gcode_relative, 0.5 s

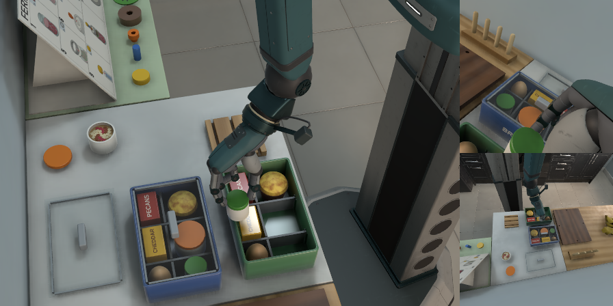R 467 147 129, 0 29 -96, 99 -10 -3, 21, tips 17 22 124, 15 70 125, 6 45 63. Camera 725 746 1076, -24 -57 -78, -93 38 0

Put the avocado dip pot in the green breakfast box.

G91 G1 X-65.2 Y70.3 Z-4.0 A0.2 B0.7 C12.3 S5.4
M100 (thumb) -1.0 -0.4 0.9
